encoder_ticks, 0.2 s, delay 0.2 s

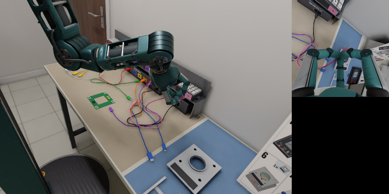R joints 57 14 98 39 -111 38, 409 -317 185, 51 -31 -80, -11 -95 30, 1, tips 0 -9 137, 6 3 134, -9 5 137. Torso joints 813. Base. Camera -30 -603 554, 56 57 -60, 76 -64 9
2694,2208,3165,2492,785,2486,1,0,-9,137,6,3,134,-9,5,137,813,0,0,2048

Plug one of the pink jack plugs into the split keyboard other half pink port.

2620,2319,2835,2441,833,2158,0,0,0,131,-1,-1,129,2,-1,128,813,0,0,2048
